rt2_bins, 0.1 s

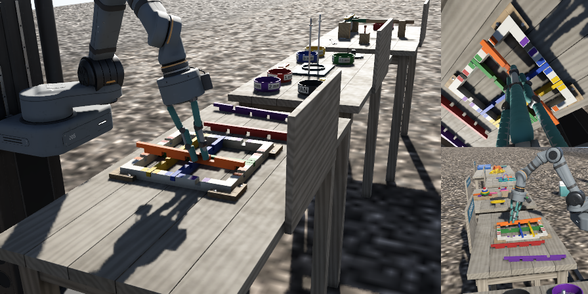R 547 -19 57, 27 1 -96, 0 -100 -1, 20. Base. Camera 1056 -982 492, -40 84 -36, 91 42 -2

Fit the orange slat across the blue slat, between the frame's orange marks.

0 128 128 126 128 128 128 255 128 128 128
